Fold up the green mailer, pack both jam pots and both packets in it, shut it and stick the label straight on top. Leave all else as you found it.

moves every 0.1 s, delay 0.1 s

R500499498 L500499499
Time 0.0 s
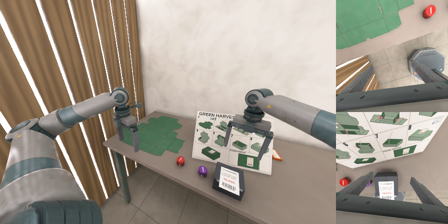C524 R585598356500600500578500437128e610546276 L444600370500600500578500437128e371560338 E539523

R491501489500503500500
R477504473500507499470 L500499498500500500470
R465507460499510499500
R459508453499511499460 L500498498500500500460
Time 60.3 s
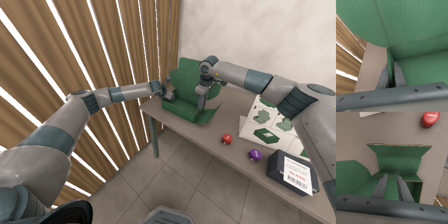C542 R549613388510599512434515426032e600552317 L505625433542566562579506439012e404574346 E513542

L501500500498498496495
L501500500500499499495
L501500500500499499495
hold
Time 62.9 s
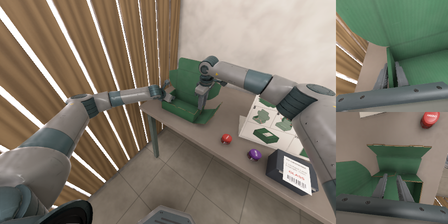C542 R549612388510599511434515426033e599551318 L505626434543560567579510439020e403578346 E513542

R507457498500493495500 L505502501497498489497
R514452496501482487500 L505501501499498490500
R520456494501469478500 L503501501501499493500
R526463493501461472500
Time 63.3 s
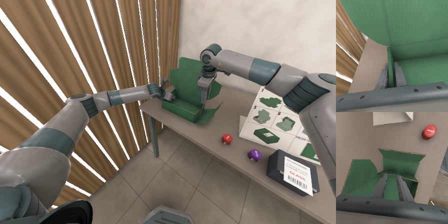C543 R553597386520597515452524415033e599540316 L506626433547560564580500440017e402578345 E513542

R530470493501458469500
R530478494501457469500
R528484495500457468500
R526489495500457468500
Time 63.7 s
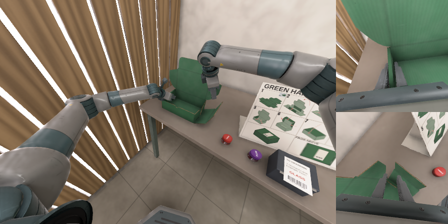C542 R563589385542584534512532406033e604531313 L506626433548560564580500440017e402579345 E513542

R524492495501457469500
R524495494501457469500
R526498491501459471500
R534506483501469479500
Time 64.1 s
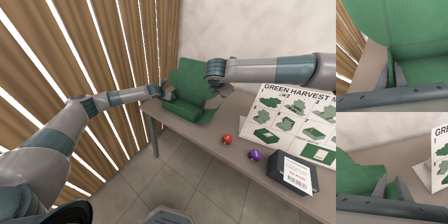C542 R571587383546565560567518428033e614526305 L506626434548560564580500440017e402579345 E513542

R543516474502481488509
R544533470502492497500
R537549473502497501509
R519558486502500503500e519537491
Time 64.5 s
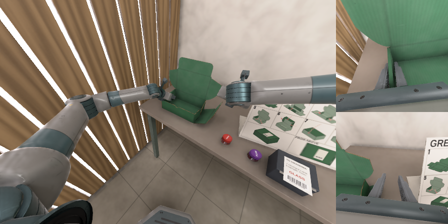C542 R585596374541559569580513441051e631532292 L506626434548560564580500440017e402579345 E513542

R502560498502500503500
R490547506
R486533509501500502500
R490516507
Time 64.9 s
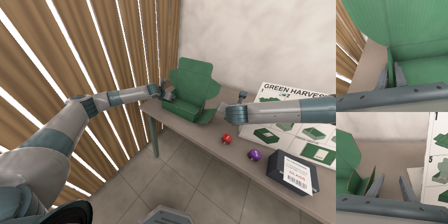C542 R585613374540559570579516441051e631543295 L506626433548560564580500440017e402579345 E513542

R494507503501500501503
hold
hold
hold
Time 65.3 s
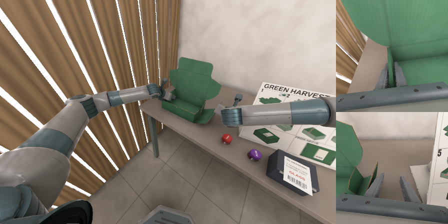C542 R583615375539559571579518442054e629544296 L506626434548560564580500440017e402579345 E513542

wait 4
R500500501
hold
R500500501
hold
hold
R488496510501500502500
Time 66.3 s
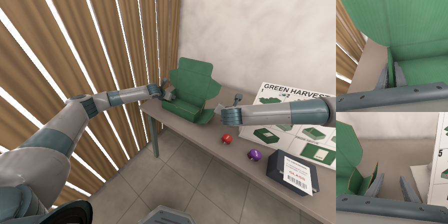C542 R583615376539559571579518442054e629545297 L506626434548560564580500440017e402579345 E513542

R476492521502500504500
R468488526505500507500
R468487524508500510500
R471488521510500513500
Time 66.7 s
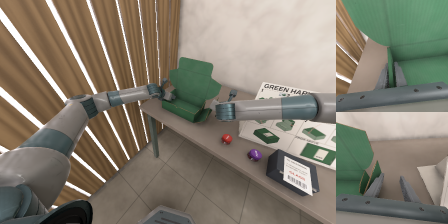C542 R575612383535558574577526442053e624545301 L506626434548560564580500440017e402579345 E513542

R474491518511499515500
R477495516511499516500
R479497514511499514500
R477498517507499510500e490512508
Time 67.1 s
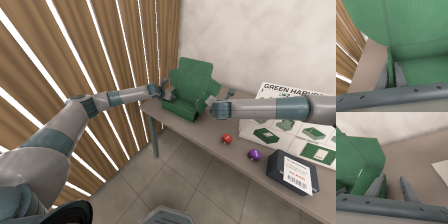C542 R566610389525553581571547447054e624550302 L506626434548560564580500440017e402579345 E513542

R473499519e480506516
R473499519e476501518
R477499516
R481501512499500498500
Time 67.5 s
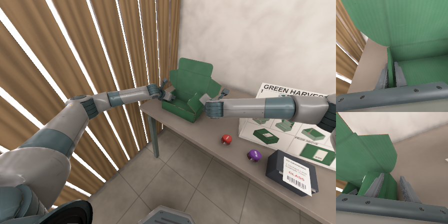C542 R558610396522552583569552449054e617552307 L506626434548560564580500440017e402579345 E513542

R484502511497500495500
R489506508492500489500
R494511504488500485497
R497515502486500482500
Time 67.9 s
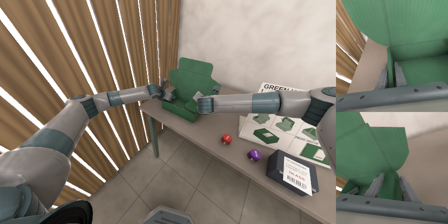C542 R553611399528555579574540446054e608550313 L506626434548560564580500440017e402579345 E513542

R500519500486500481500
R501521498486500481497
R503520497486500482489
R503520497487500483500
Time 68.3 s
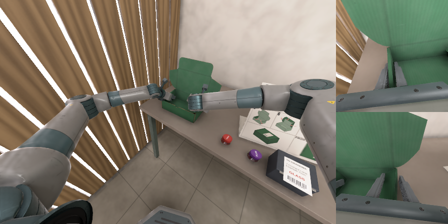C542 R553618399541559569580513441040e597548318 L506626434548560564580500440017e402579345 E513542

R502519498487500484497
R501516497486500486500
R501511496485501489505
R501506495487501492500
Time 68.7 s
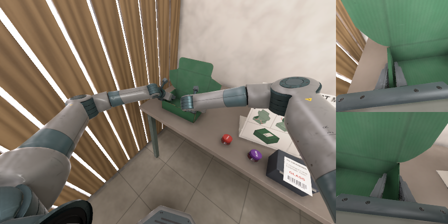C542 R553624398552562559580489441038e587548322 L506626433548560564580500440017e403579345 E513542

R502503495490501494508
R503502496494501496500
R504501496497500498492
R505501496
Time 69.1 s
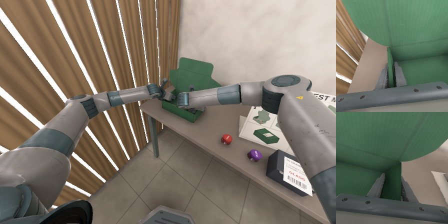C542 R554625397556564553579480442041e584548323 L506626434548560564580500440017e403579345 E513542

R506501495499500500490
R507500496500501500490
R507501496500501500490
R506500497502501502490
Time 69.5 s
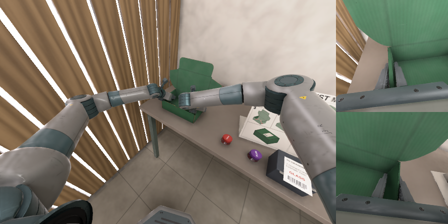C542 R555625396554564554580481443028e586547322 L506626434548560564580500440017e403579345 E513542

R504501499504501505490
R503501500506502508490
R502501501507502509490
R502500501507502508490
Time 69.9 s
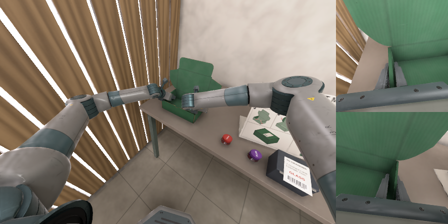C542 R555625396548566558581492442017e592548320 L506626434548560564580500440017e403579345 E513542

R502500501506501506492
R503499500504501503493
R502499500502501501494
R501499499500501500495
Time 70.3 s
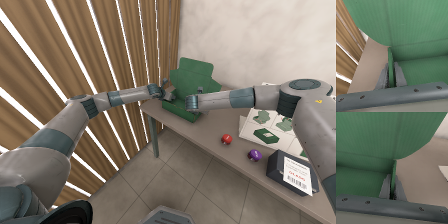C543 R555625396545566561580500440009e595549319 L506626433548560564580500440017e402579345 E513542

R501499499500500500495
hold
hold
hold
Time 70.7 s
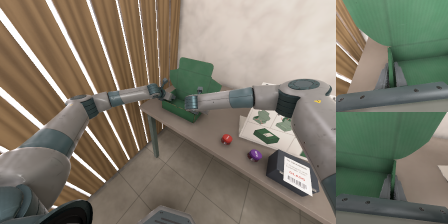C543 R555625396546566560580500440009e595549319 L506626433548560564580500441017e403579345 E513542

hold
hold
hold
R500500500504499498506
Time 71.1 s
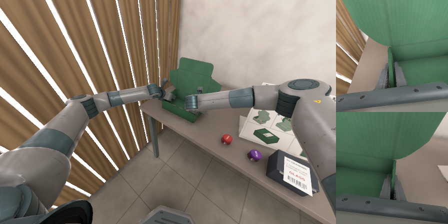C543 R555625396546565560580499440008e594549319 L506626433548560564580500440017e403579345 E513542

R501502500507499496500
R501505501508499495500
R501508501507499495506
R502511501504499497500
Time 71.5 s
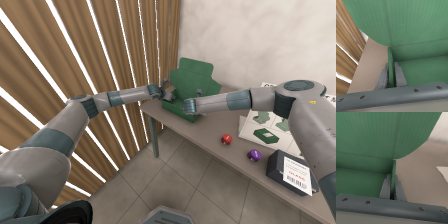C542 R555625397548560564580500440009e593550320 L506626434548560564580500440017e403579345 E513542

R502513502505499497500
hold
R502513501504499497500
R503513500502499494500
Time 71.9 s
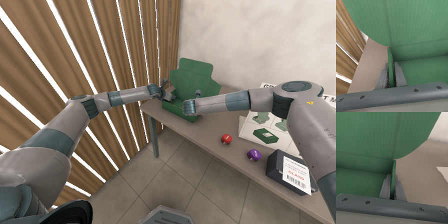C542 R555626397549559564580500440009e593551321 L506626434548560564580500440017e403579346 E513542

R505513499499499491510
R506513499498499488500
R507511499498499487503
R507511500501499488500
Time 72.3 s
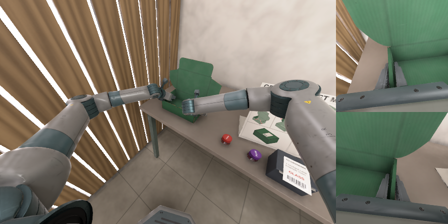C542 R556627397551560561580491441022e590550322 L506626434548560564580500440017e403579346 E513542

R506512501504500490500
hold
hold
hold
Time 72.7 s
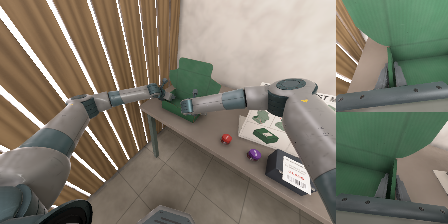C542 R556627397553559561581488442022e589550322 L507626434548560564580500440017e403579346 E513542

R502502503507501502500 L501499500501500499500
R500492505508501510500 L502493499500500500505
R501479505508501509500 L503482499
R501468503507501504506 L503470499501500500506
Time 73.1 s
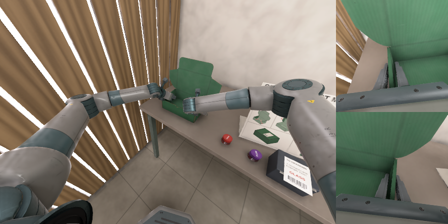C543 R556625397547562562581498441022e594548319 L507625433547561564580500441022e403577344 E513542

R499462498 L501462497
R500461495502500499506 L498459495e498478504
R504456488499499501500 L494453485498499501500e492472502
R509451476495499503500 L488450471494498503505e486464500
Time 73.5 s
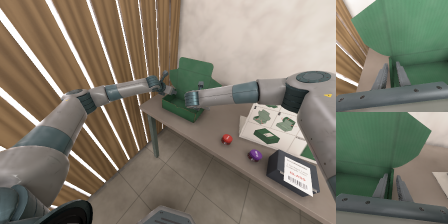C543 R556611396547561564581500441030e596540317 L506611432547561564581500441028e401570345 E513542

R515459456487497508500 L481458450489496506500e482464497
R519474438480495512512 L474474433484495509507e481468495
R523489426476494515500 L469488422482494510500e481473493
R524497422475494515511 L467495419481493511509e482475493
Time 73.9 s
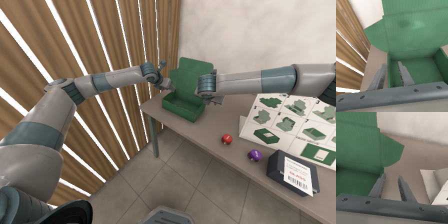C543 R562600378536577553584499445042e613530307 L498600412538574556584498446040e393558344 E513542

R523500420475494515500 L466498417481493511500
R523502420475494515511 L465499417480493511508
R522505423475494515500 L465498417480494511500
R519510429476494514511 L466497417480494511509e490480494
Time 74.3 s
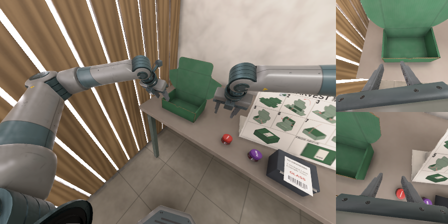C543 R570600350517594530588499452064e632529290 L486598384524588541589497454057e387551341 E513542

R514518448483496510500 L468498422481494511500
R508522468490498506503 L470497430483494510512
R504518485 L476498445486496508500
L483499460490497506500
